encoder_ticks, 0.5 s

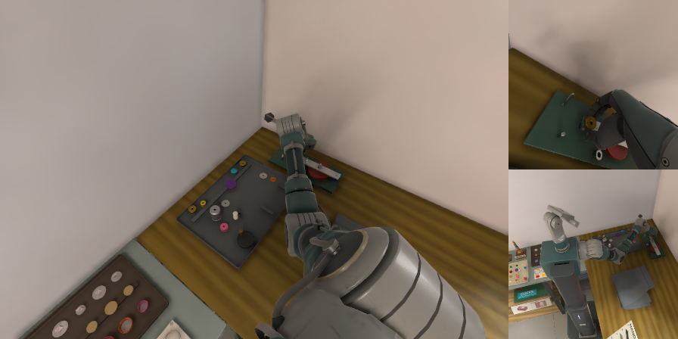R joints 22 24 38 74 -22 -79 46, 437 -638 58, 2 1 -100, 0 -100 -1, 19, tips 15 30 124, 24 64 125, 6 64 125, -10 41 58, -22 41 52. Torso joints 763. Base. Head -46 48. Camera 108 -61 682, 47 -48 -75, -72 -70 0
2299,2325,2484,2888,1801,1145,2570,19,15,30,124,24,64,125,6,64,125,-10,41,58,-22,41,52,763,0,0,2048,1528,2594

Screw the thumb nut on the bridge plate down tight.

2453,2326,2480,2699,1576,1015,2920,21,15,28,124,24,65,125,6,66,125,-10,41,57,-22,41,52,763,0,0,2048,1529,2594
